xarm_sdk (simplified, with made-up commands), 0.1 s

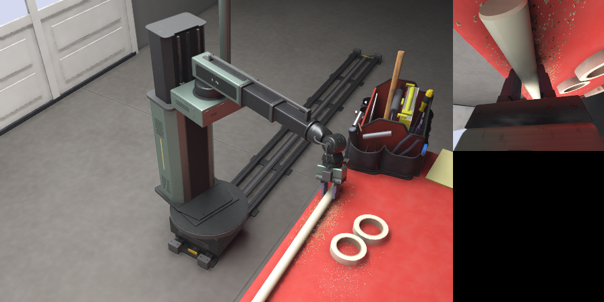R 796 -61 26, 27 -27 -92, 94 28 19, 31. Base. Camera 1522 -1159 1233, -60 51 -62, 65 76 -1
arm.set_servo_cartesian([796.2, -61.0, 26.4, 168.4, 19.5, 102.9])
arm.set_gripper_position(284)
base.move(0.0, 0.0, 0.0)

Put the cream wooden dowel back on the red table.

arm.set_servo_cartesian([808.4, -101.2, 26.4, 168.4, 19.7, 102.5])
arm.set_gripper_position(225)
base.move(0.0, 0.1, 0.0)
